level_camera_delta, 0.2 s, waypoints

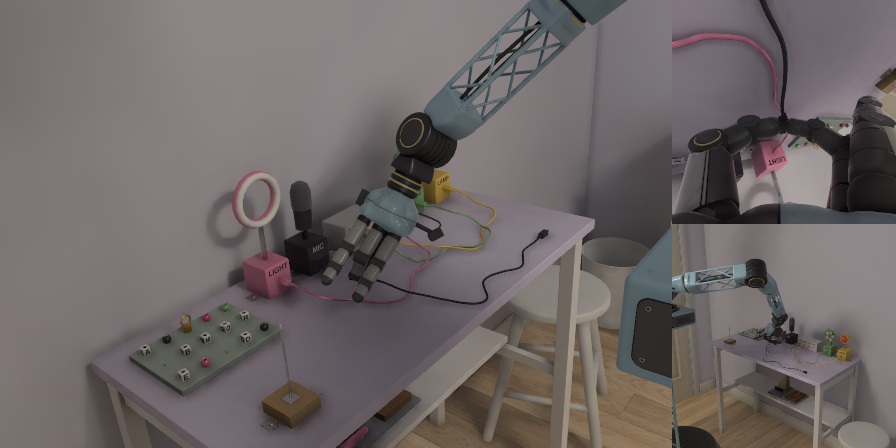R -10 575 1046, -51 83 -24, -22 -39 -89, 5, tips 0 -17 157, 30 103 173, 0 12 160, -30 103 174. Camera 625, -3 40 91, 100 9 0

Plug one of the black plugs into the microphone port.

R489501544492527499495t500519488i500505497m500470477r500504497
